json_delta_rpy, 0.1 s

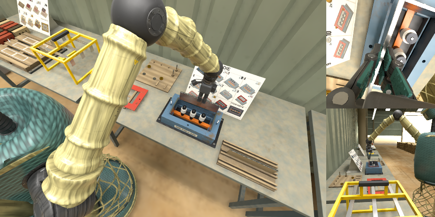R 806 -138 173, 2 -4 -100, -91 -42 0, 8. Base. Camera 249 -404 863, 39 42 -82, 78 -62 5

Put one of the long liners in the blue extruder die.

{"arm": {"position": {"x": -0.6, "y": 1.1, "z": -1.2}, "grip": 0.00}}
